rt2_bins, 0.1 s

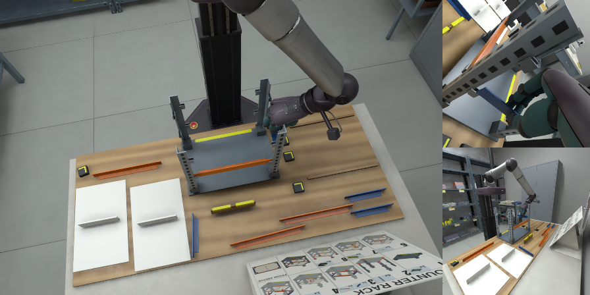R 460 74 167, -23 -11 -97, -3 -99 12, 0, tips 15 38 124, 24 52 125, 7 53 125, -10 42 58, -22 41 53. Base. Camera 931 -137 992, -47 4 -88, 19 98 -5

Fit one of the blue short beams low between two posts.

0 128 127 128 128 129 127 254 128 128 128 128 128 128 128 128 128 128 128 128 128 128 128 128 128 128
